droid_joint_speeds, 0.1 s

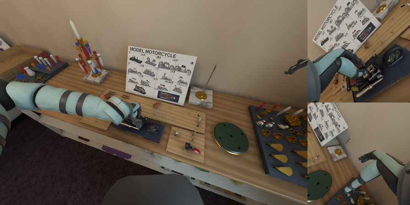R joints -18 90 56 114 123 -101 52, 377 -457 1148, 0 0 -100, 100 0 0, 81, tips 13 -10 103, 18 89 104, 3 90 105. L joints 85 52 -90 127 61 -81 112, 429 69 897, 0 1 -100, -95 32 0, 9, tips 13 -27 104, 20 -48 105, 6 -49 105. Torso joints 244. Base. Head -2 44. Camera 139 -4 1363, 62 -2 -78, -3 -100 0

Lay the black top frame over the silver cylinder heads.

[0.00, 0.00, 0.00, 0.00, 0.00, 0.00, 0.00, 0.00, 0.000, 0.000, 0.000, 0.000, 0.000, 0.000, 0.000, 0.000, 0.000, -0.09, 0.05, 0.01, -0.02, -0.14, 0.20, -0.15, 1.00, 0.000, 0.000, 0.000, 0.000, 0.000, 0.000, 0.000, 0.000, 0.000, 0.000, 0.000, 0.000, 0.00, 0.00, 0.00]
